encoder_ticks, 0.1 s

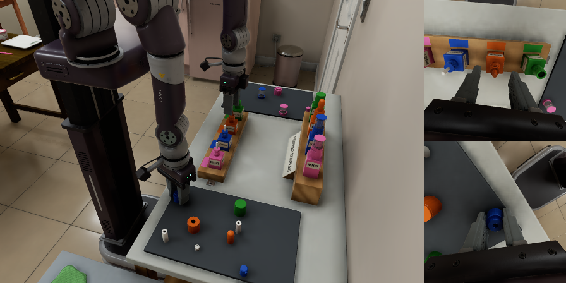R joints 21 26 85 70 -27 0 -58, 283 -274 18, 0 0 -100, -90 44 0, 29. L joints -27 45 18 114 -2 3 21, 347 46 118, 0 0 -100, 13 99 0, 49. Torso joints 892. Base. Camera 524 -780 646, -22 75 -62, 96 29 1
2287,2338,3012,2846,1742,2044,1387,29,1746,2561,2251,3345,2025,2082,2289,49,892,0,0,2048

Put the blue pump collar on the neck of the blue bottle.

2285,2331,3009,2856,1750,2044,1380,20,1754,2554,2250,3350,2025,2085,2287,49,891,0,0,2048
